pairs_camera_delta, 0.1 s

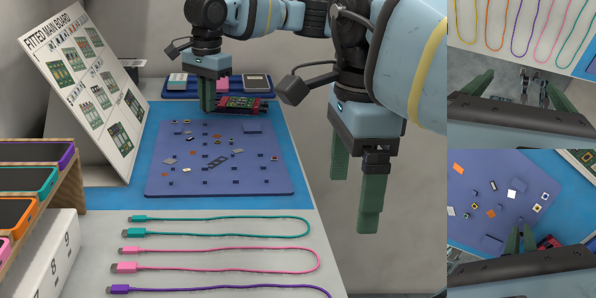R -37 -101 1124, 0 91 42, -73 -29 62, 10. L 149 52 574, 0 91 41, -4 -41 91, 110. Base. Camera 426, 0 -91 -41

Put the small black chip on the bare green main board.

R: position x=+35 y=-21 z=+46 rotation rx=-0.1 ry=-13.4 rz=-6.8 grip=-2 | L: position x=+0 y=+0 z=+0 rotation rx=-0.1 ry=+0.0 rz=+0.0
